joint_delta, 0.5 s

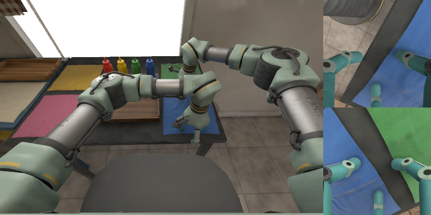R joints 92 18 -104 67 -113 89 -98, 626 -124 17, 9 0 -100, 50 -86 5, 66, tips 0 -39 147, 31 17 147, -41 27 146. L joints 78 -5 -86 93 -136 117 119, 374 -125 16, -8 0 -100, 49 87 -4, 68, tips 0 43 147, 30 -18 146, -40 -26 146. Torso joints 280. Base. Head 0 50. Camera 102 0 510, 64 0 -77, 0 -100 0

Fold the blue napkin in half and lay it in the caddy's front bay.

R497507499515496497511489t500509500i493496500m499497501 L498500499487502493489490t500493500i493504500m499502500 B500500500
